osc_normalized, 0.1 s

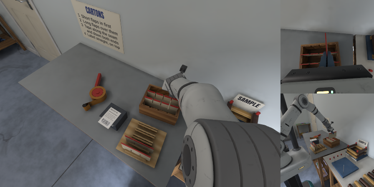R -95 703 210, 0 57 -82, 100 -2 -1, 2. Base. Head 111 53. Camera -103 219 786, -21 56 -80, 93 36 0

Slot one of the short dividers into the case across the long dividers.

[0.001, 0.004, -0.026, 0.000, 0.000, 0.000, 0.99, 0.000, 0.000, 0.000, 0.000, 0.000]
